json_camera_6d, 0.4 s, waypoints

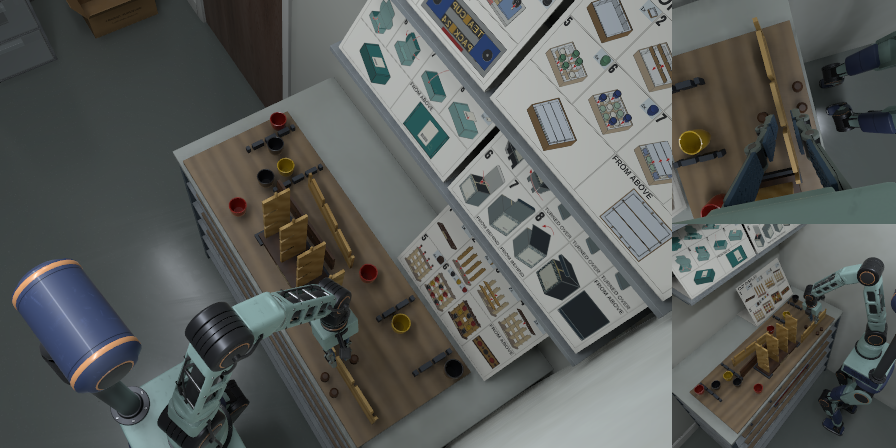R 6 332 1622, 6 62 78, -84 45 -29, 24. Base. Camera 1744, 7 -42 -90
{"arm": {"position": [0.006, 0.332, 1.622], "rotation": [0.535, 0.644, -0.546, -0.843, 0.450, -0.294], "gripper": 0.024}, "base": [0.000, 0.000, 0.000]}

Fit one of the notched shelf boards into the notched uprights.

{"arm": {"position": [0.010, 0.366, 1.686], "rotation": [0.531, 0.643, -0.552, -0.844, 0.456, -0.282], "gripper": 0.024}, "base": [0.000, 0.000, 0.000]}
